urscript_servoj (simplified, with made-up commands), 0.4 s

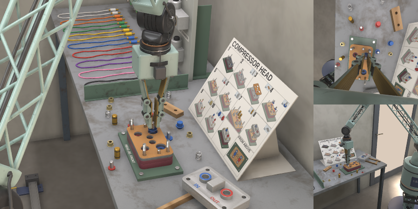R joints 83 38 106 0 36 -43, 123 -742 96, 0 1 -100, -65 -76 -1, 11. Torso joints 99. Base. Camera -591 392 930, 45 -74 -50, -84 -54 3
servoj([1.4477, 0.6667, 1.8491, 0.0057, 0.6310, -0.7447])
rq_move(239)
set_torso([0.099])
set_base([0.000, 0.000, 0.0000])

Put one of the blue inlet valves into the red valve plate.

servoj([1.4471, 0.6686, 1.8522, 0.0043, 0.6231, -0.7430])
rq_move(242)
set_base([0.000, 0.000, -0.0001])
